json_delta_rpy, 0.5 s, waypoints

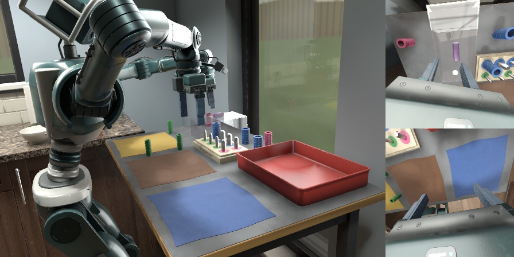R 308 -280 208, 0 0 -100, 0 -100 0, 110. L 583 145 140, 11 -2 -99, -31 -95 -1, 52. Base. Camera -12 -1052 406, 37 89 -27, 91 -40 -6

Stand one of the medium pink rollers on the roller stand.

{"right": {"position": {"x": 0.0, "y": 0.0, "z": -0.1}, "rotation": {"roll": -0.1, "pitch": 0.0, "yaw": 0.0}}, "left": {"position": {"x": 46.9, "y": 125.6, "z": -11.6}, "rotation": {"roll": -1.8, "pitch": -5.0, "yaw": 6.4}, "grip": 0.52}, "base": {"forward": -0.1, "left": 0.0, "turn_left": 0.0}}
